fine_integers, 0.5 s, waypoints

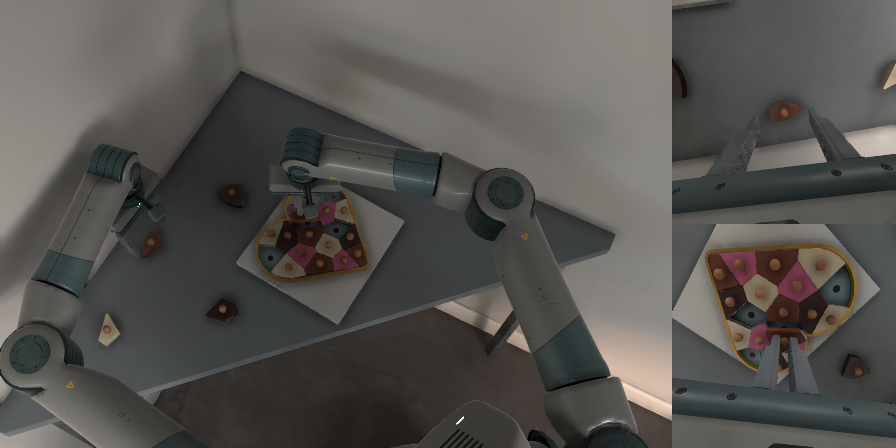R 677 109 74, 10 -2 -99, 17 98 0, 13. L 682 434 59, 0 0 -100, -77 64 0, 74. Base. Camera 7 197 1374, 43 -10 -90, -17 -98 2
67730,10895,7437,2632,30271,-147,1298,68159,43387,5882,-13345,28421,32,7410,0,0,0

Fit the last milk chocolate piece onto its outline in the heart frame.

67619,10777,6425,2631,30272,-150,925,68149,43314,4831,-13343,28422,33,3410,0,6,-2
